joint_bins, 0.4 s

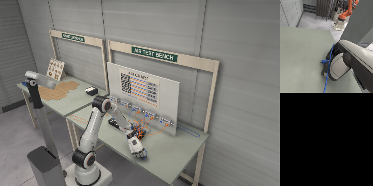R joints -8 31 120 -70 64 160, 536 -108 847, 32 -18 -93, -51 -86 0, 4, tips 24 49 153, 25 88 156, 9 62 103, -14 57 92, -30 56 82. Torso joints 547. Base. Camera -395 -867 2063, 68 57 -46, 64 -77 -2

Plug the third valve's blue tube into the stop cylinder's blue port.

129 129 126 128 129 126 9 128 128 128 128 128 128 128 128 128 128 128 128 128 128 129 128 128 128 128
